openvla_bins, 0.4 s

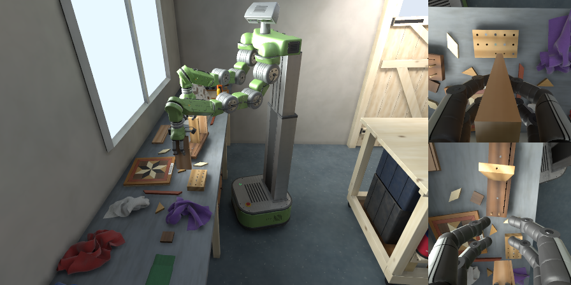R -144 -153 1488, 4 86 51, 99 2 -12, 26, tips 18 -21 146, 18 21 146, -18 21 146, -18 -21 146. L -171 48 1298, 5 86 51, -12 51 -85, 7, tips 18 10 145, 18 -12 146, -18 -12 146, -18 11 146. Base. Camera 1729, -5 -86 -51

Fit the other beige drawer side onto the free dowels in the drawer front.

128 127 128 128 128 128 54 128 128 128 128 128 128 128 128 128 128 128 128 128 128 128 128 128 128 0 128 128 128 128 128 128 128 128 128 128 128 128 100 52 117
